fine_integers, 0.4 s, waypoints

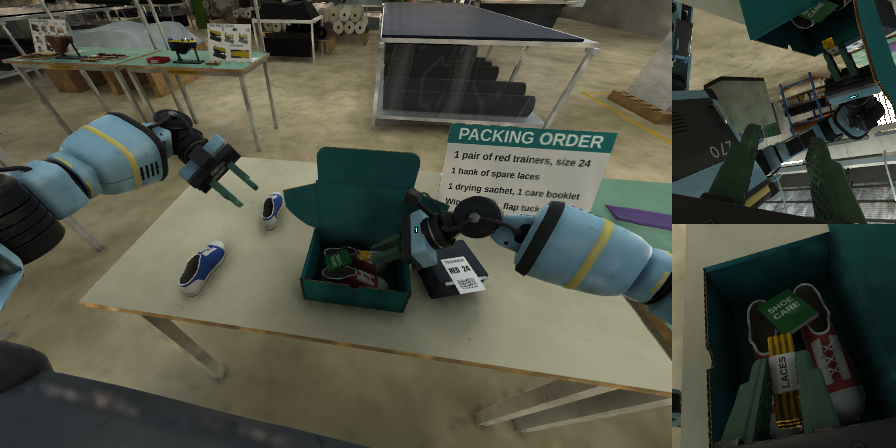R 525 -15 120, 1 74 -67, 100 -2 0, 19. L 538 272 236, -38 -85 -37, 71 -53 46, 36. Base. Camera 181 15 544, 70 13 -71, 18 -98 0
52535,-1452,11963,-17449,-17197,-7749,1897,53843,27243,23585,19777,6359,-9494,3565,0,0,0

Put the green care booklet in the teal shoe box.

52521,-1447,11975,-17447,-17199,-7750,0,57257,26568,21706,17180,11661,-9635,3565,-17,17,-1
